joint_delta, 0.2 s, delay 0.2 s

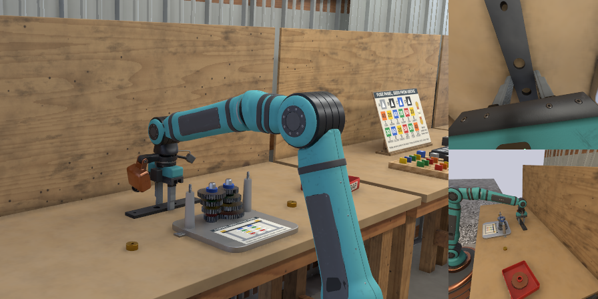R joints 6 14 91 0 74 -94, 789 -74 15, 0 0 -100, -100 4 0, 44. Camera -459 1051 525, 66 -73 -20, -74 -67 3

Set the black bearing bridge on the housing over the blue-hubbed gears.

R501497491503510499490
